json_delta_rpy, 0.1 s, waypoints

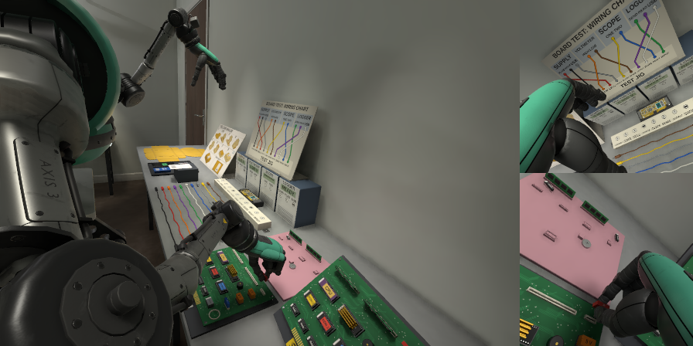R 392 -244 54, 8 -3 -100, 99 -14 8, 0, tips 15 38 124, 16 54 125, 7 45 63, -10 43 56, -22 41 51. L 450 264 499, 0 0 -100, -100 0 0, 96, tips 15 12 123, 21 -106 124, 4 -106 125, -13 -107 122, -28 -104 102. Base. Camera 79 -610 478, 56 77 -31, 82 -57 9

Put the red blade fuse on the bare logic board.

{"right": {"position": {"x": -9.6, "y": -7.8, "z": -19.1}, "rotation": {"roll": -0.1, "pitch": 0.3, "yaw": -0.1}, "thumb": {"thumb_x": 1.2, "thumb_y": 12.5, "thumb_z": -4.7}, "index": {"index_x": 1.9, "index_y": -11.1, "index_z": -4.2}, "middle": {"middle_x": 0.0, "middle_y": -0.6, "middle_z": 0.1}, "ring": {"ring_x": -0.3, "ring_y": -0.5, "ring_z": 0.2}, "little": {"little_x": 0.6, "little_y": -0.5, "little_z": 0.5}}, "left": {"position": {"x": 0.7, "y": 0.2, "z": -0.5}, "rotation": {"roll": 0.1, "pitch": -0.2, "yaw": 0.0}}, "base": {"forward": -0.4, "left": 0.2, "turn_left": 0.0}}
